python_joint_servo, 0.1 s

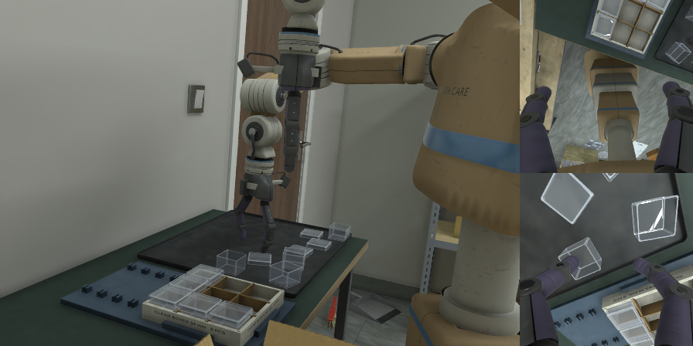R joints 88 27 -109 92 -70 -3 27, 398 -228 84, 1 0 -100, -62 78 -1, 63, tips 0 -40 146, 0 39 147. L joints 123 -3 -101 91 -77 32 -86, 344 39 314, 0 0 -100, 0 -100 0, 126, tips 0 75 146, 0 -74 147. Torso joints 562. Base. Camera 364 776 422, 3 -98 -19, -100 -4 8
right.servo_j([1.540, 0.463, -1.906, 1.602, -1.215, -0.058, 0.464])
right.gripper.move(0.063)
right.move_thumb(0.000, -0.040, 0.146)
right.move_index(0.000, 0.039, 0.147)
left.servo_j([2.148, -0.047, -1.755, 1.588, -1.346, 0.561, -1.495])
left.gripper.move(0.126)
left.move_thumb(0.000, 0.075, 0.146)
left.move_index(0.000, -0.074, 0.147)
torso.move(0.562)
base.move(0.000, 0.000, 0.000)

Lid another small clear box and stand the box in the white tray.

right.servo_j([1.514, 0.647, -1.892, 1.774, -1.230, -0.124, 0.642])
right.move_thumb(0.000, -0.041, 0.146)
right.move_index(0.000, 0.040, 0.146)
left.servo_j([2.145, -0.048, -1.757, 1.589, -1.345, 0.558, -1.494])
torso.move(0.564)
